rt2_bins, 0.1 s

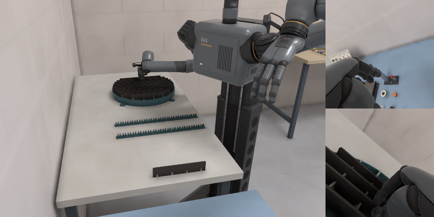R 0 -683 67, -3 -8 -100, -45 -89 8, 0, tips 17 39 123, 24 54 125, 6 53 124, -14 43 57. L 470 415 454, 0 1 -100, -100 -9 -1, 96, tips 17 13 122, 29 -106 123, 6 -107 125, -18 -107 121. Base. Camera 1127 717 725, -62 -65 -44, -73 69 0

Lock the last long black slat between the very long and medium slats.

0 128 128 128 128 128 128 255 127 127 128 128 130 128 128 130 128 128 128 128 128 128 128 128 128 128 0 128 128 128 128 128 128 128 128 128 128 128 128 128 128 128
